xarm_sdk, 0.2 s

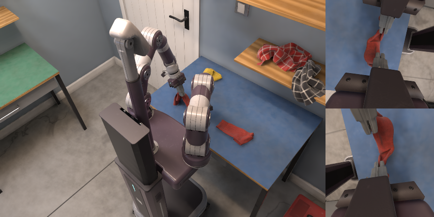R 360 88 845, -1 38 -92, 100 -1 -1, 4. L 361 182 883, -1 -37 -93, -100 1 0, 2. Base. Camera -427 -601 2066, 41 51 -76, 71 -70 -9
right.set_servo_cartesian([360.2, 88.4, 845.5, -179.3, -22.4, 89.4])
right.set_gripper_position(35)
left.set_servo_cartesian([361.0, 181.8, 882.7, 179.8, -21.9, -90.4])
left.set_gripper_position(17)
base.move(0.0, 0.0, 0.0)

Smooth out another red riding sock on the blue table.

right.set_servo_cartesian([360.1, 88.7, 846.6, -179.3, -22.4, 89.4])
right.set_gripper_position(0)
left.set_servo_cartesian([362.1, 181.5, 884.8, 179.9, -21.9, -90.5])
left.set_gripper_position(0)
